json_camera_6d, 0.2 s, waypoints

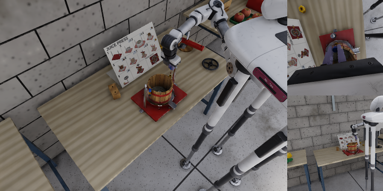R 168 -171 1180, 18 43 88, 68 59 -43, 15. Base. Camera 1806, 0 -59 -81
{"arm": {"position": [0.168, -0.171, 1.180], "rotation": [0.708, -0.681, 0.184, 0.682, 0.593, -0.428], "gripper": 0.015}, "base": [0.000, 0.000, 0.000]}

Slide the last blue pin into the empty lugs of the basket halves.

{"arm": {"position": [0.168, -0.168, 1.184], "rotation": [0.709, -0.680, 0.185, 0.681, 0.593, -0.428], "gripper": 0.000}, "base": [0.000, -0.001, 0.000]}
